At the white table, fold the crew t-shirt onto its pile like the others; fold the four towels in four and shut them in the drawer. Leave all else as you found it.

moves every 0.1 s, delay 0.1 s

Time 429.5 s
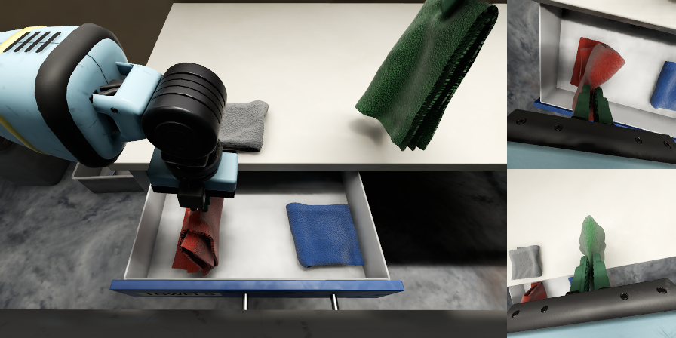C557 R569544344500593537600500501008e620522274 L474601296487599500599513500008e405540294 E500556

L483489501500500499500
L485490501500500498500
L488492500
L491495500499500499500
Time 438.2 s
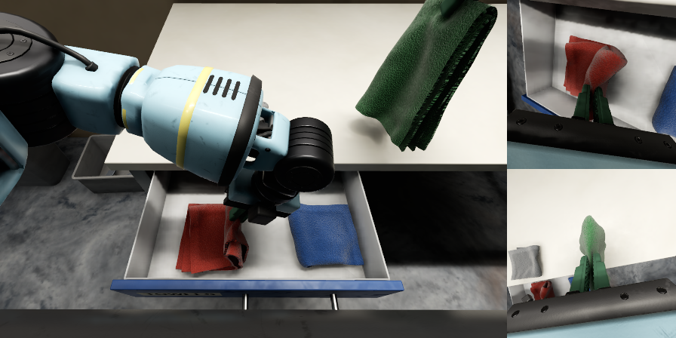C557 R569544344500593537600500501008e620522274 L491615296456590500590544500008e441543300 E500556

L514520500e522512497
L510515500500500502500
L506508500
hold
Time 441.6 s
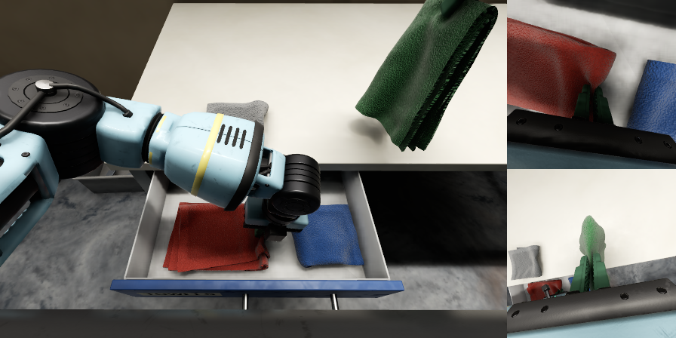C557 R569544344500593537600500501008e620522274 L503636296479598500598521500008e443556300 E500556

L498500501500500500511
L500498500500500500500
L500497500500500500514
L500497500
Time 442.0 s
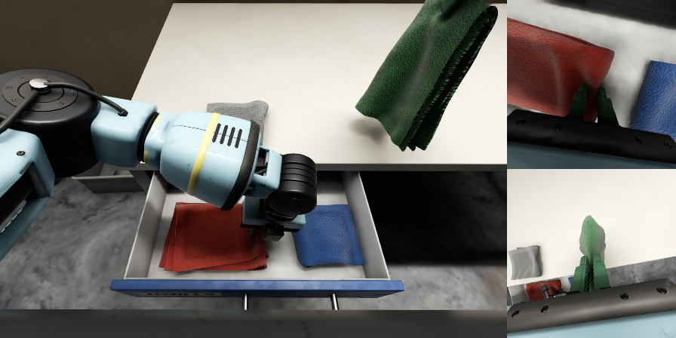C557 R569544344500593537600500501008e620522274 L502636296479598500598521500018e441556300 E500556

hold
L500499500
hold
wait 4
L501493500500500499503
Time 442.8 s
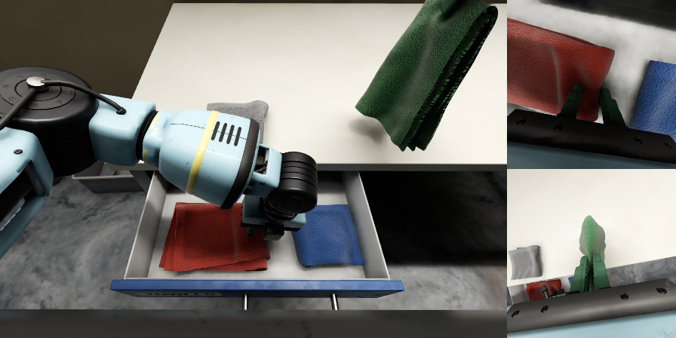C557 R569544344500593537600500501008e620522274 L502635296479598500598521500032e441556300 E500556

L502484500500500498506
L502478500500500497500
L503476500500500497500
L504479500500500497500e496486501
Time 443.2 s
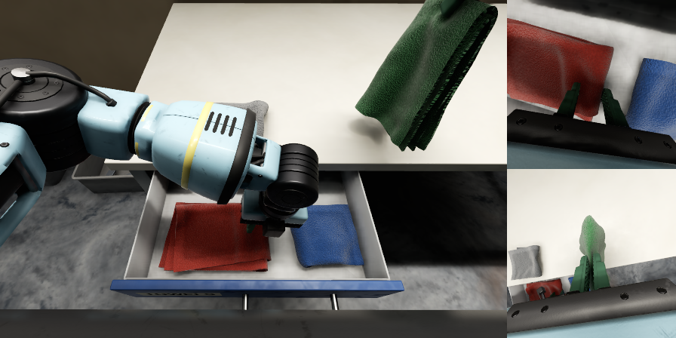C557 R569544344500593537600500501008e620522274 L502629296482598500598518500038e439553300 E500556

L506484500500500496500
L510490501500500494500
L515495500499500493503
L522497500499500491500
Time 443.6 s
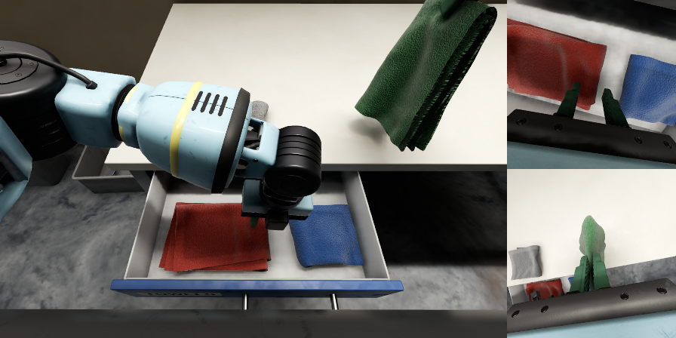C557 R569544344500593537600500501008e620522274 L505622297488599501599512500038e437549300 E500556

L527498500500500489500
L529499500500500488500
L529499500500500489500
L524499501500500491500
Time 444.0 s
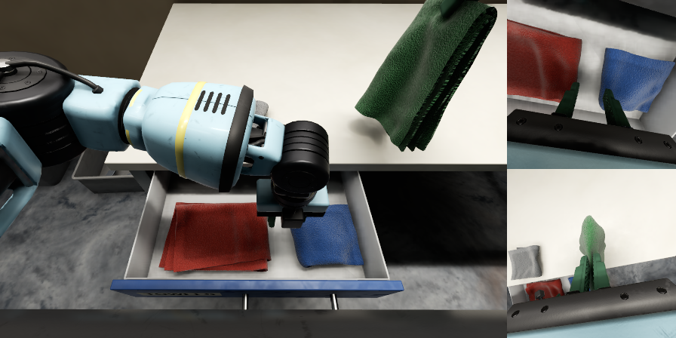C557 R569544344500593537600500501008e620522274 L516621297503600500600497500041e439552300 E500556

L518499501500500493500e504501500
L510499500e502499500
hold
L500500500
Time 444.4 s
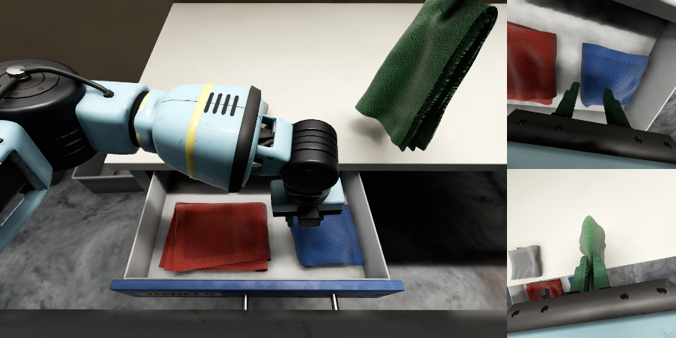C557 R569544344500593537600500501008e620522274 L524621297514599500599486500041e441553300 E500556

hold
L500501500500500499500
L500505500500500498500
L499510500500500497497
L499515500500500496500
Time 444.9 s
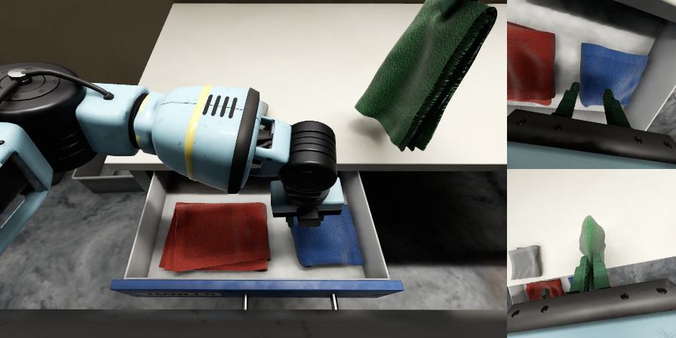C557 R569544344500593537600500501008e620522274 L524622297515599500599485500041e440555300 E500556

L499518501500500496500
L499518500500500496500
L500517500500500496500
L500516500
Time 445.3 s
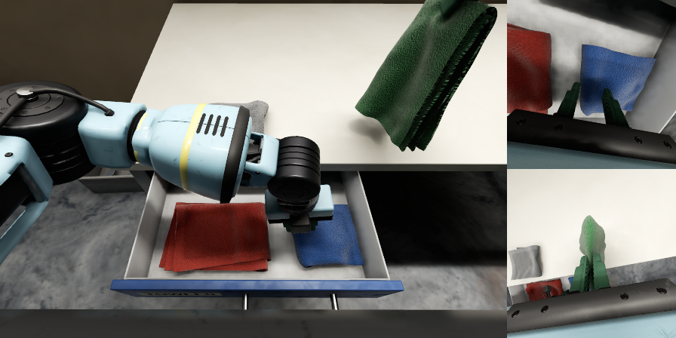C557 R569544344500593537600500501008e620522274 L524629297521598500598479500038e437560299 E500556

L500514501500500499500
L500513500500500499500e500505499
L500512500
L500510500
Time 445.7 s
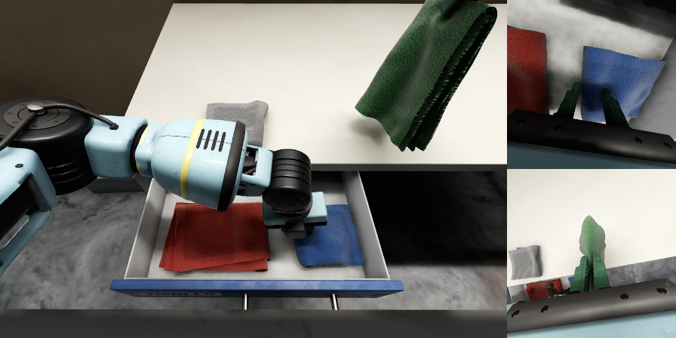C557 R569544344500593537600500501008e620522274 L524635297523597500597477500038e436564298 E500556

L500508500500500499492
L501505500500500497500
L501503500500500495492
L501503500500500495496
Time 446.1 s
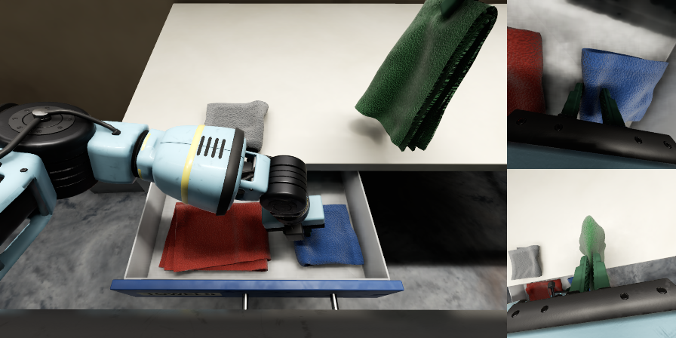C557 R569544344500593537600500501008e620522274 L524638297526597500597474500030e435566298 E500556

L501503500500500495493
L502502499500500495500
L502502499500500495495
L503502500500500495500
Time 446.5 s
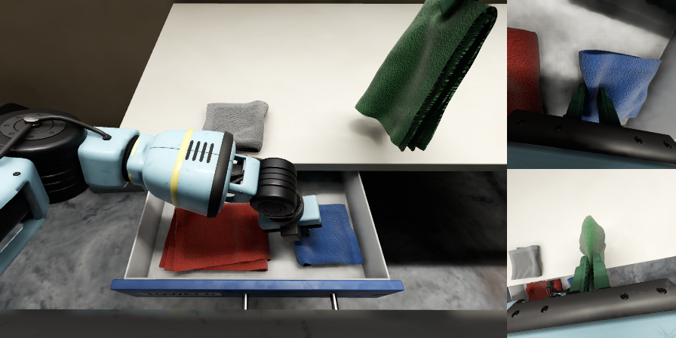C557 R569544344500593537600500501008e620522274 L525638297534594500594466500021e432568297 E500556

L502502500500500494494
L503502499499500494500
L502502499499500495495
L502502500500500496500
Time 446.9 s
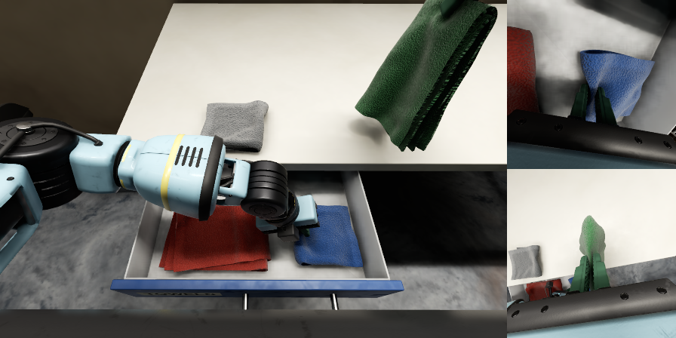C557 R569544344500593537600500501008e620522274 L526638297542591500591458500014e428571296 E500556

L501503500500500497500
L501502500500500498500
hold
hold
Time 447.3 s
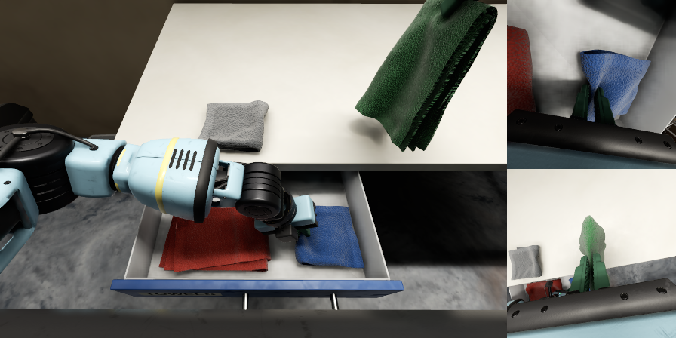C557 R569544344500593537600500501008e620522274 L527638297547588500588453500011e426572295 E500556

L500503500500500500495
hold
hold
hold
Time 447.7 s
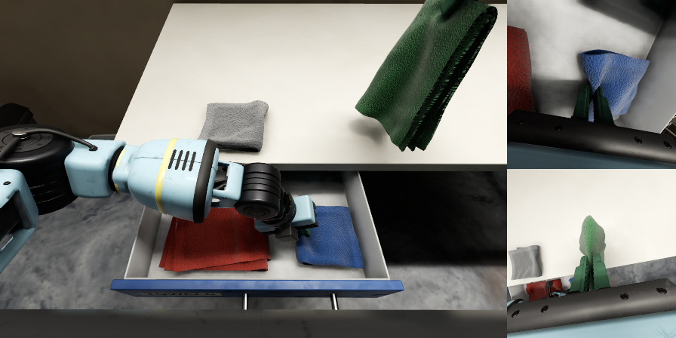C557 R569544344500593537600500501008e620522274 L527638297548588500588452500009e426572295 E500556

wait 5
L503495500500500501500e505493503
L506488500
L509480500500500501500
L511474500500500501500
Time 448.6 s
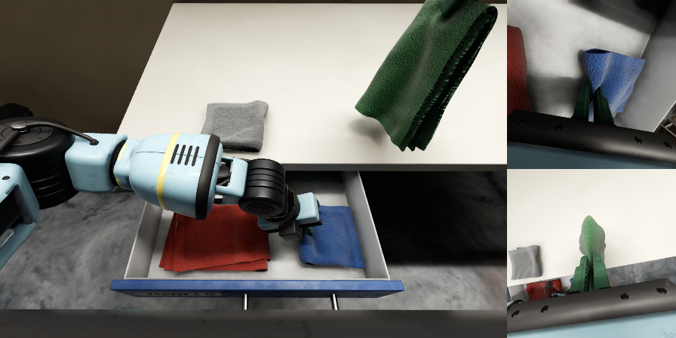C557 R569544344500593537600500501008e620522274 L528634297547588500588453500009e427570296 E500556

L512471500
L513469500
L513469500500500501500e513480505
L514469500e514479505
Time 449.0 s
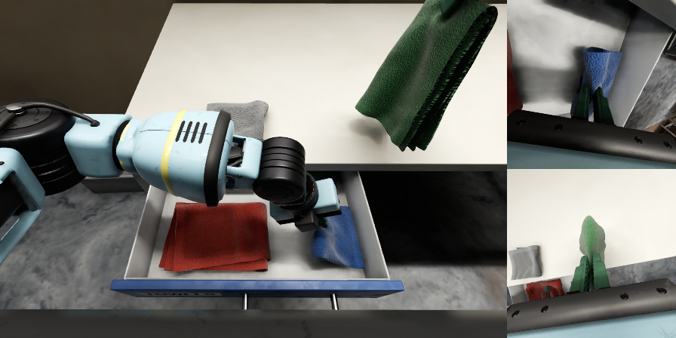C557 R569544344500593537600500501008e620522274 L534621297546589500589454500009e431564298 E500556

L514470500e513483503
L513470500e512485502
L514468500e512482502
L515468500e513481502
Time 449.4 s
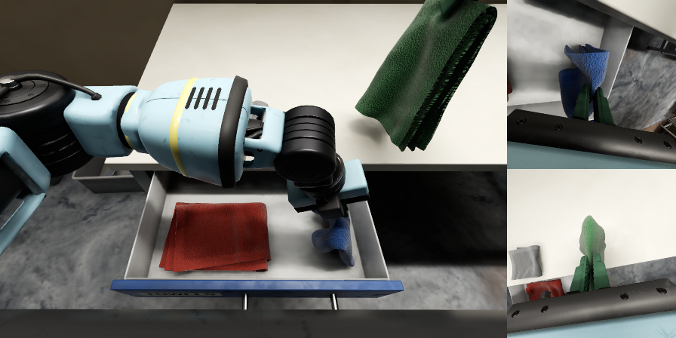C557 R569544344500593537600500501008e620522274 L540608297545589500589455500009e437556300 E500556

L516469500
L516470500
L517473500
L518478500
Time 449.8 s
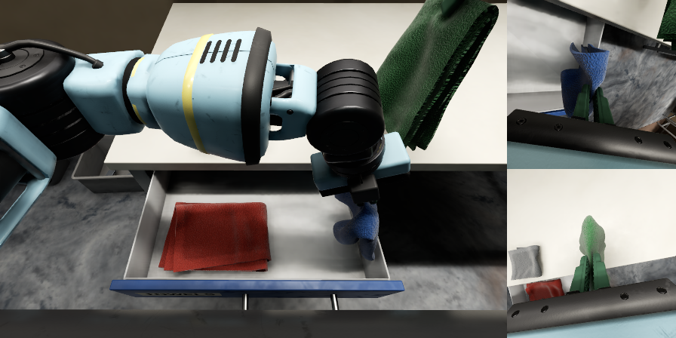C557 R569544344500593537600500501008e620522274 L547594297545589500589455500009e444548300 E500556

L521482500500500499500
L525484500500500498500
L528487500500500497500
L528489500500500497500e524494494
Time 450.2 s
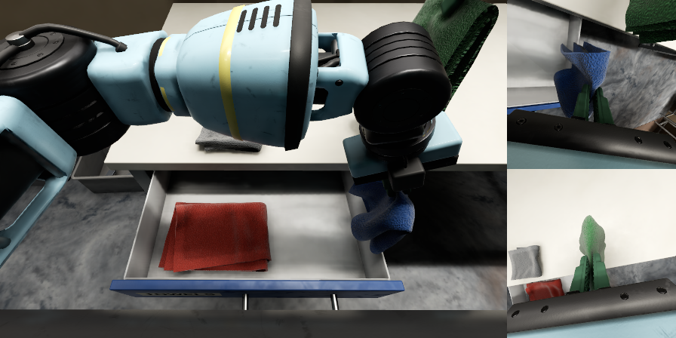C557 R569544344500593537600500501008e620522274 L556587297546589500589454500009e453545299 E500556

L524491500500500497500
L519495500501500497500
L513504500501500497500
L508514500500500497500
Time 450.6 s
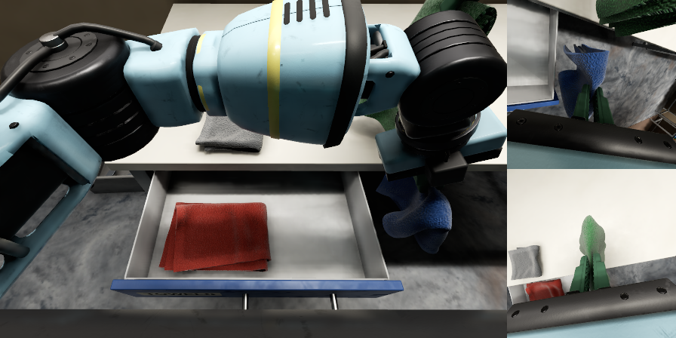C557 R569544344500593537600500501008e620522274 L566584297550587500587450500009e461544297 E500556

L504524500500500497500
L503529500
L503527500500500498500
L503521500e501511499
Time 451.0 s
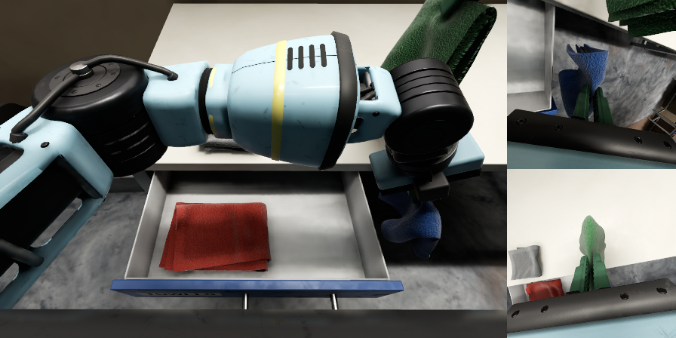C557 R569544344500593537600500501008e620522274 L568595297552585500585448500009e462550296 E500556

L501512500e500504500
L500504500
hold
hold
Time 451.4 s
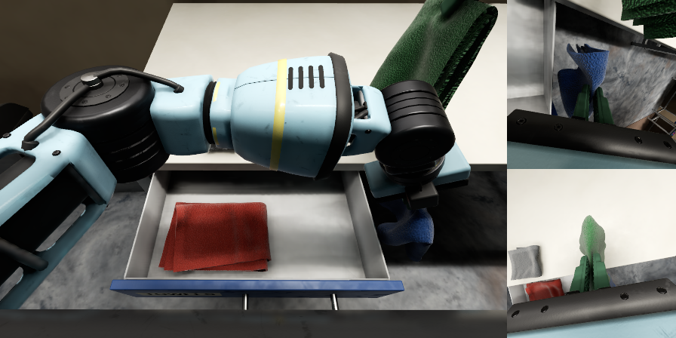C557 R569544344500593537600500501008e620522274 L568599297553585500585447500009e463552296 E500556

hold
hold
hold
hold
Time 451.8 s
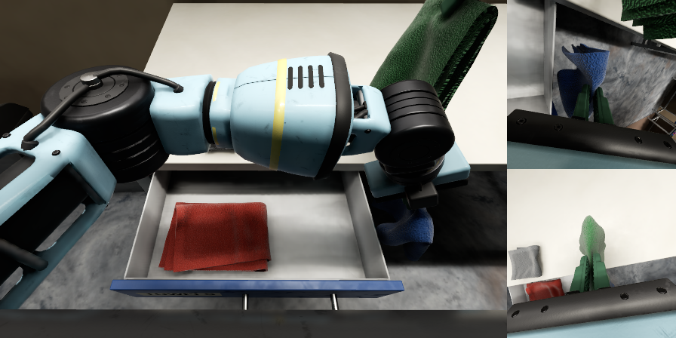C557 R569544344500593537600500501008e620522274 L568599297553585500585447500009e462552296 E500556

hold
hold
hold
hold
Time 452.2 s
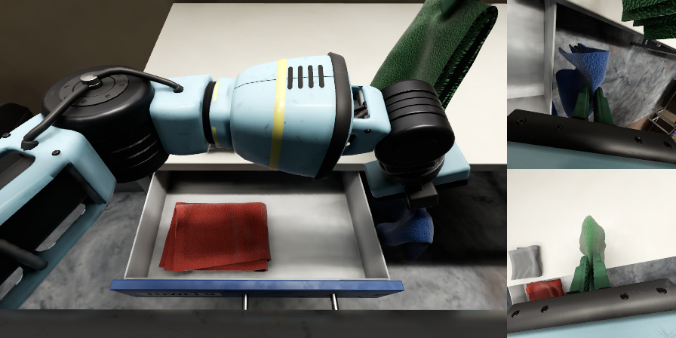C557 R569544344500593537600500501008e620522274 L568599297553585500585447500009e462552296 E500556

hold
hold
hold
hold
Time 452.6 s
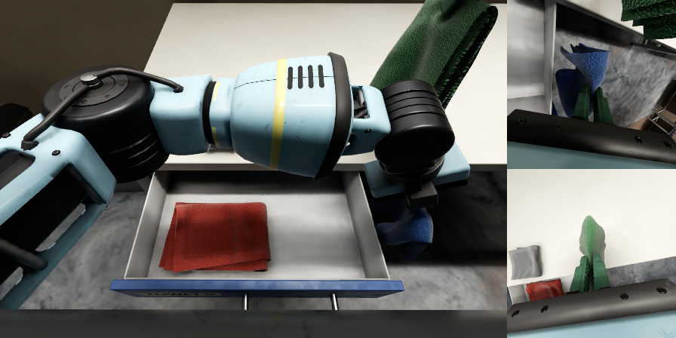C557 R569544344500593537600500501008e620522274 L568599297553585500585447500009e462552296 E500556

hold
hold
hold
hold
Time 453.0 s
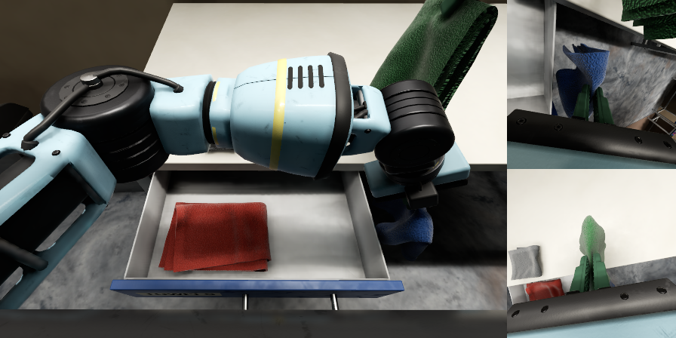C557 R569544344500593537600500501008e620522274 L568599297553585500585447500009e462552296 E500556

hold
hold
hold
hold
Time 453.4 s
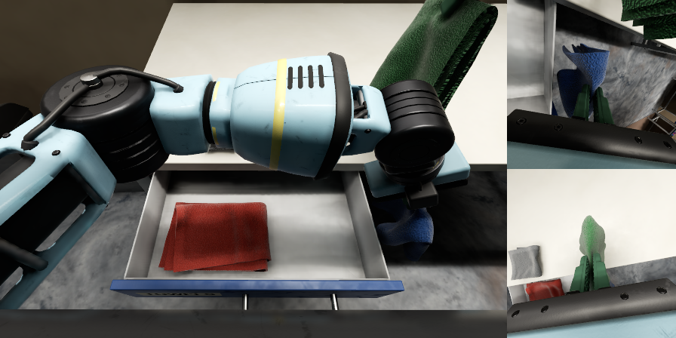C557 R569544344500593537600500501008e620522274 L568599297553585500585447500009e462552296 E500556

hold
hold
hold
hold
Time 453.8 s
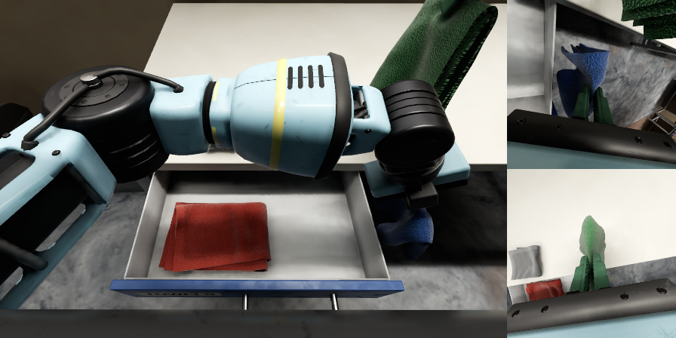C557 R569544344500593537600500501008e620522274 L568599297553585500585447500009e462552296 E500556

hold
hold
hold
hold
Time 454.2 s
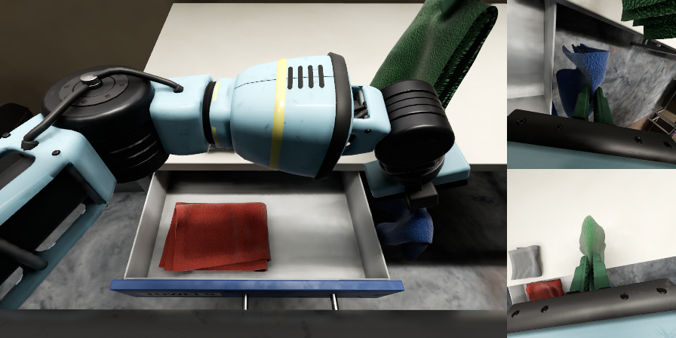C557 R569544344500593537600500501008e620522274 L568599297553585500585447500009e462552296 E500556

hold
hold
hold
hold
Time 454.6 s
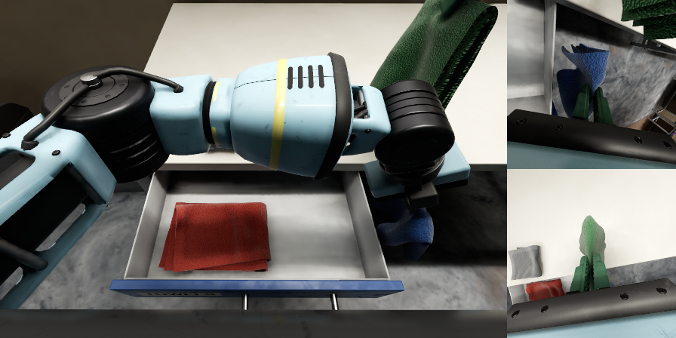C557 R569544344500593537600500501008e620522274 L568599297553585500585447500009e462552296 E500556

hold
hold
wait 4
L497503500
L494506500
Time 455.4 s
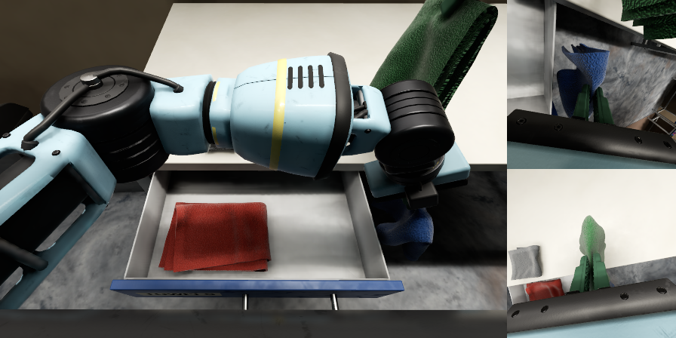C557 R569544344500593537600500501008e620522274 L568599297553585500585447500009e462552296 E500556

L492509500
L490510499
L489510500
L488510500
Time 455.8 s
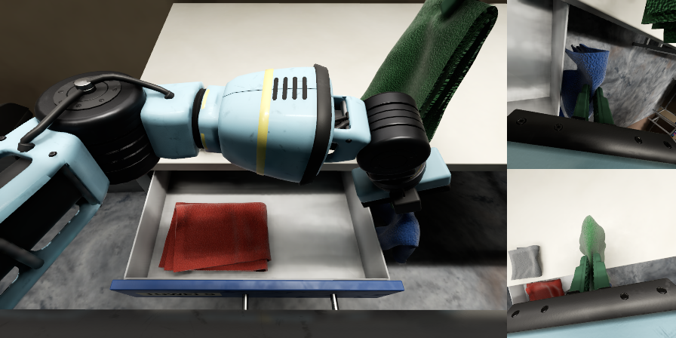C557 R569544344500593537600500501008e620522274 L564603297553585500585447500009e459555297 E500556

L487509500
L486508500
L485507500
L484506500e484501503
